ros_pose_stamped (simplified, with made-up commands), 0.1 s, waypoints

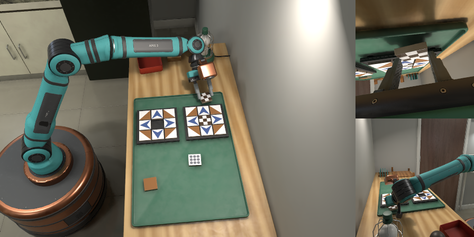R 924 107 904, 24 -70 -67, 95 32 0, 49. Camera 843 -811 1935, -3 61 -80, 100 1 -3
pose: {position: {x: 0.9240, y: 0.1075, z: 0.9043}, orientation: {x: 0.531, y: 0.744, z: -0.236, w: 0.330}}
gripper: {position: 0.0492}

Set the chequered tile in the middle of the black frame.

pose: {position: {x: 0.8708, y: 0.0704, z: 0.9242}, orientation: {x: 0.416, y: 0.813, z: -0.184, w: 0.364}}
gripper: {position: 0.0442}
